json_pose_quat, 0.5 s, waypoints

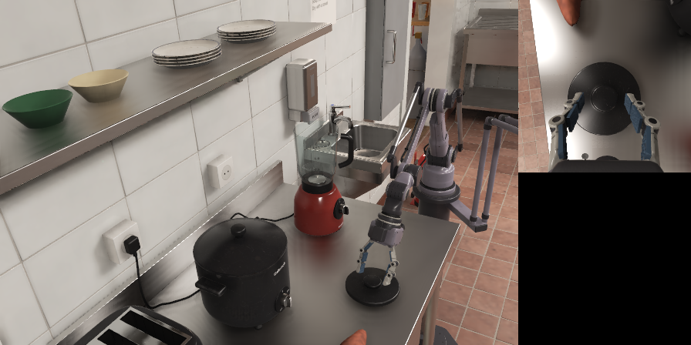R 447 434 957, 37 25 -90, 56 -83 0, 70. Camera 887 1356 1820, -14 -87 -47, -97 21 -9
{"arm": {"position": [0.447, 0.434, 0.957], "rotation": [0.066, -0.932, -0.284, -0.216], "gripper": 0.070}}

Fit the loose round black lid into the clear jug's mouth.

{"arm": {"position": [0.452, 0.437, 0.946]}}
